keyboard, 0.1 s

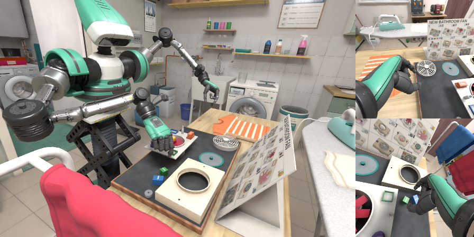R -33 367 575, 8 99 5, 67 -2 -74, 30, tips 15 15 124, 15 78 125, 6 43 74, -10 40 66, -22 39 60. L 202 282 977, -19 81 -55, -95 0 32, 18, tips 15 -24 125, 15 -70 126, 7 -43 74, -10 -40 66, -21 -39 60. Base. Camera 498, 2 38 93, 100 -5 0

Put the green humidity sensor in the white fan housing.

R> a1 f18 s3 i1 e1 l1 L> x1
